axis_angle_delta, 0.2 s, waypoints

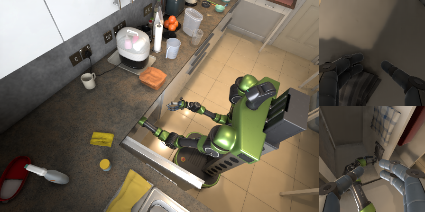R 499 -41 720, 78 50 -37, -32 -20 -93, 28, tips 0 -23 145, 12 21 147, -12 22 146. L 756 276 563, 17 13 -98, 90 38 21, 32, tips 0 26 145, 12 -24 146, -12 -24 146. Base. Camera 251 693 1903, 23 -49 -84, -84 -54 9

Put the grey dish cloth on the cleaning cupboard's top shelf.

right position: 0.0 0.0 0.0; thumb: 0.0 0.0 0.0; index: 0.0 0.1 0.0; middle: 0.0 0.0 0.0
left position: 0.0 0.0 -0.2; rotation: -0.07 0.97 0.24 0.1; thumb: 0.0 0.0 0.0; index: 0.0 0.0 0.0; middle: 0.0 0.0 0.0
base: 0.0 0.0 0.0
